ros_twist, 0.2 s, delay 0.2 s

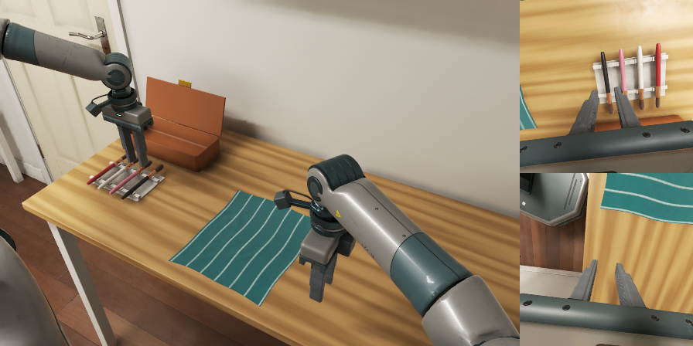R 535 -180 113, 0 0 -100, 96 26 0, 36. L 510 445 103, 0 0 -100, -29 96 0, 32. Base. Camera 105 -460 778, 55 57 -61, 72 -70 -1

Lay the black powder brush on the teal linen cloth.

right_twist: {linear: {x: 0.000, y: 0.000, z: 0.000}, angular: {x: 0.00, y: 0.00, z: 0.00}}
right_gripper: {position: 0.036}
left_twist: {linear: {x: 0.003, y: 0.004, z: -0.115}, angular: {x: 0.00, y: 0.00, z: 0.00}}
left_gripper: {position: 0.032}
cmd_vel: {linear: {x: 0.000, y: 0.000}, angular: {z: 0.00}}
